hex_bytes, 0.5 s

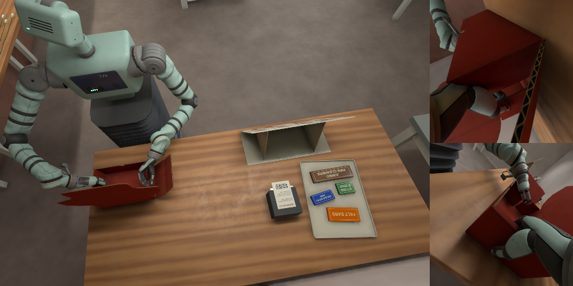R -584 1022 280, 4 100 0, 100 -4 8, 15, tips 13 31 105, 18 58 106, 4 59 106. L -337 995 275, 26 40 -88, 94 12 33, 0, tips 13 -33 104, 17 -42 105, 4 -44 105. Base. Camera 1053, -4 90 43, 100 4 0

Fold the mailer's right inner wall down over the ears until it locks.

8007FC801800800800FFF83395972D7F46EA7978007617CA8007FB7FE800800800FFF800800800800800800800800800800800800
